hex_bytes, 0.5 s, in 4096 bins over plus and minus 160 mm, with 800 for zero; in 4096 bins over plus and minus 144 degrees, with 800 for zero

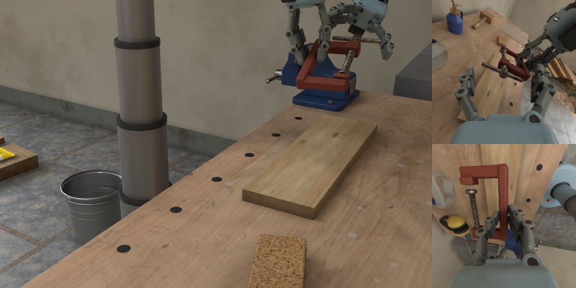R 175 205 882, 18 98 2, -90 15 41, 17. L 263 185 927, -38 30 -88, -88 -41 24, 104. Camera 393, 0 39 92, 100 0 0

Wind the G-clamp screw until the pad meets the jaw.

800800800800800800FEB8067FE7FB8017FF52E000
